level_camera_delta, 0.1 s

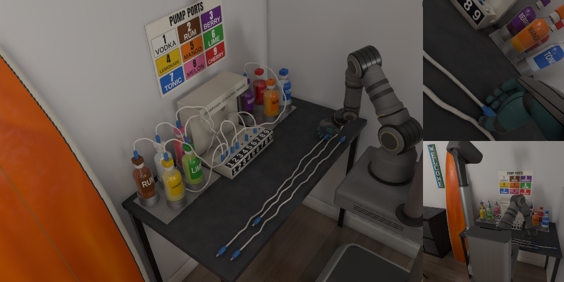R 401 1058 1306, 5 100 5, -67 0 75, 24, tips 13 21 105, 20 58 105, 6 57 106. Base. Camera 1072, -7 62 78, 99 11 0

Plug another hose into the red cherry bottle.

R501503501500500500494t498503500i500496500m499495499 B500500500
